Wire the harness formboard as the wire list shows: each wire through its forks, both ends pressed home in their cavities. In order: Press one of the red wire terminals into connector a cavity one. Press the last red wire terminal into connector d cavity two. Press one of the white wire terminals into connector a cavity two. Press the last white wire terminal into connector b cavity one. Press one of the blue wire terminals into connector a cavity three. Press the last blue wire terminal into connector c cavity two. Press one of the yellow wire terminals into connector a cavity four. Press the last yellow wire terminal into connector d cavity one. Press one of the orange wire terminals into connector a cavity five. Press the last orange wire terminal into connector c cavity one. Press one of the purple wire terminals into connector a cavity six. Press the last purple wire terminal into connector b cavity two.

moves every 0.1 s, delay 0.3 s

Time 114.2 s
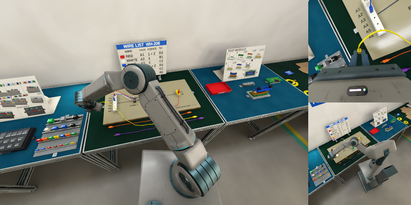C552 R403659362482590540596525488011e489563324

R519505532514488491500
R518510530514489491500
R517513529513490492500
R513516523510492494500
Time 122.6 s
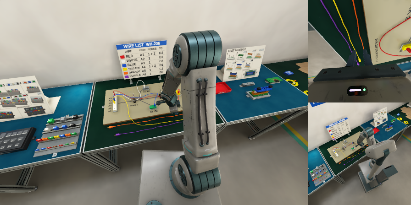C552 R542671362538592510494491599022e525538317

R535508498500494482500
R529506498500495484500
R524505498500496487500
R513503499500497493500
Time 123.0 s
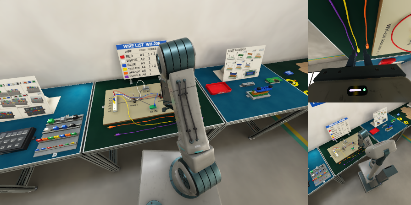C552 R558674361560579514483495598022e514546323

hold
hold
hold
R500500500
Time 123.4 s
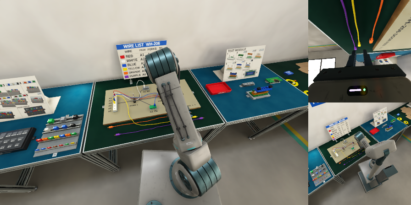C552 R568677360572567518477499597022e506554328

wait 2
R512512503500503500497
R524522506500506500500
R528526507
R522520505500502500500
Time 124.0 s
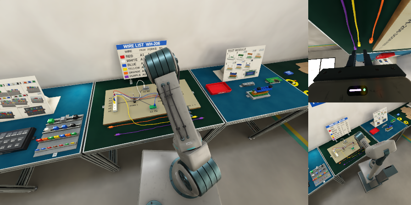C552 R568677361572567518477499597021e506554329

R514513501
R508508501500500500496
R504504500
hold
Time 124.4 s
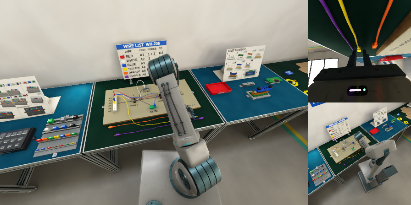C552 R578687363573567513483499599019e509566338

hold
hold
R500500500500500500496
hold
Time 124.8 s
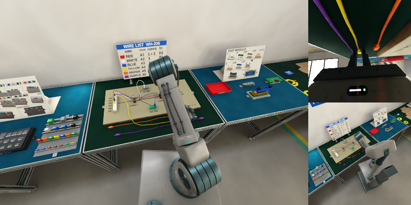C552 R579688363573567513483499598015e509567339

R500500500500500500494
R500500500500500500494
R500500500500500500494
hold
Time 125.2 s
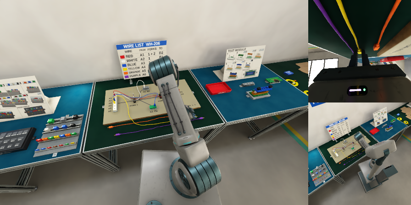C552 R579688363573567513483499598011e509567339

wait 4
R501494499501502501500
R501486498502505502500
R502474498503509503500
R503464497504513504500
R507456498506516505500
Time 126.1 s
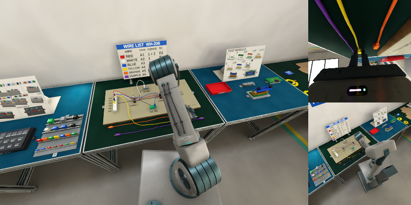C552 R580685363572568512486498599011e511564338

R510453498506517506500
R515453501506518506500
R518454502507518506500
R521454504507517507500
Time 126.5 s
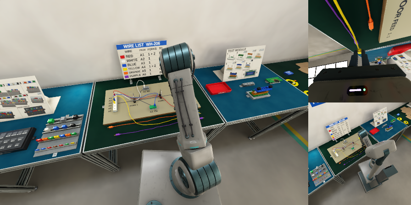C552 R581671362570572504503491600011e519551331

R521455504507515509500
R521456505507511511500
R521457506508508513500
R521456506509506516500
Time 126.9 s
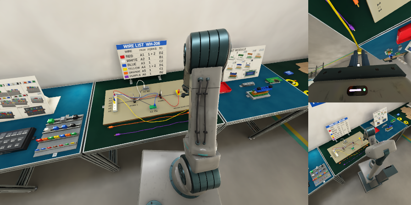C552 R590649363560580494531483593011e536535314

R521457507510505517500
R518460512510504517500
R514464518510504517500
R507470528509504517500
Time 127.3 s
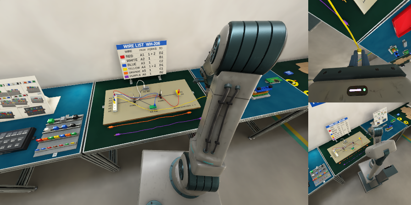C552 R598631366542591500544480587011e547527300

R502476536509504517500
R497481544510504517500
R495484548510504518500
R493484549510504518500
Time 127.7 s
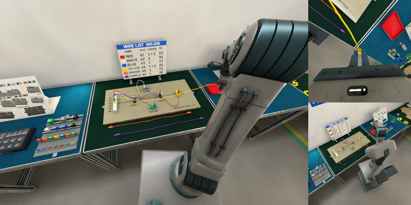C552 R602619375522597509553480583011e552527297

R493485550510505517500
R492486551510505517500
R492489551510504517500
R492494552511504517500
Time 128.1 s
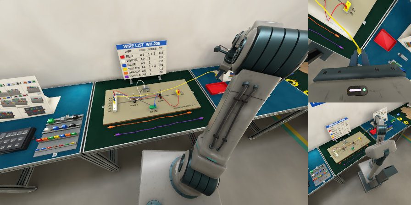C552 R599612394498598521562484577011e559532305

R492500552511505517500
R490505553510505517500
R491509552510505517500
R492514547509504515500
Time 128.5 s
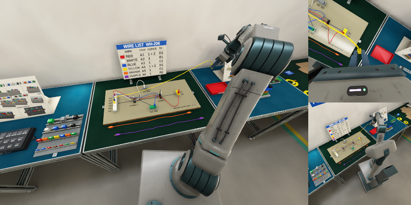C552 R596607415477591535569490571011e568541316

R496519538507503512500
R500526526505502508500
R504533516503502505500
R506538508
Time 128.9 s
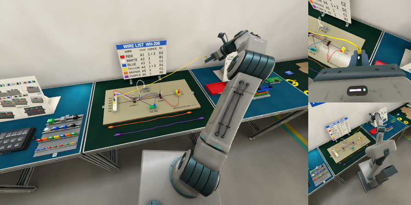C552 R592612436459577548575498566011e579558329

R508540504
R509540502
R509539502
R508539502
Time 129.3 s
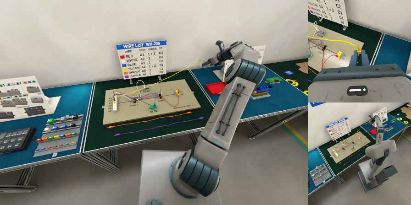C552 R594625441456574551576500565011e582565332

R507537502
R504530501500499500500
R499520499
R491505497500497500500
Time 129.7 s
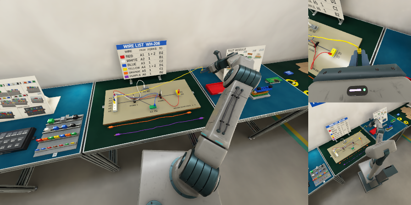C552 R597641442456574551576500565011e586574335

R483491495500496500500
R478478494500495499500e487478496
R475470492500495500500
R473461492500495500500
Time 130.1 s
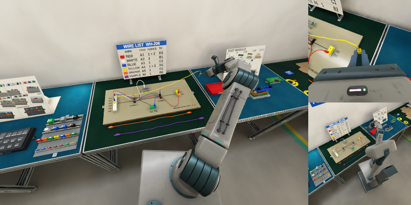C552 R596647442455574550574500567011e588578336

R473455491499495500500
R472451491499495500500
R471451491500495500500
R472451490500495500500
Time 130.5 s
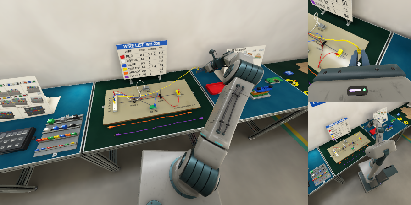C552 R584631438452574546569500573011e581564332

R475453488500495500500
R483459486500495501500
R493470484500495501500
R508488485500495501500
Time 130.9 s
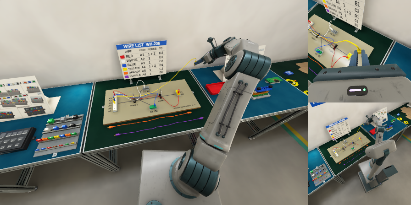C552 R574614434449575543564499577011e576556328

R519506490500495500500
R527522497499495500500
R529531504499495500500
R527536506500496500500
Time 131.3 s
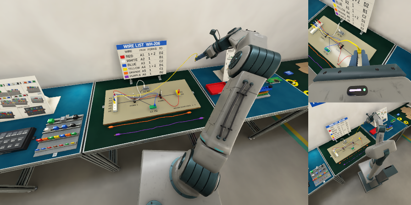C552 R573604428446574540559500581011e574550323

R523537505501497500500
R519536504
R516535503
R514536503
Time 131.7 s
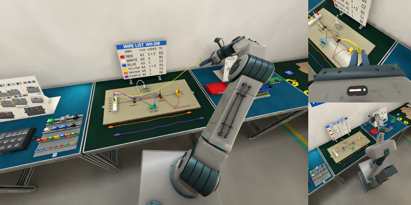C552 R584617429443574535553500585011e581560328

R512535503500500500500
R508534502
R504532501
R499527499
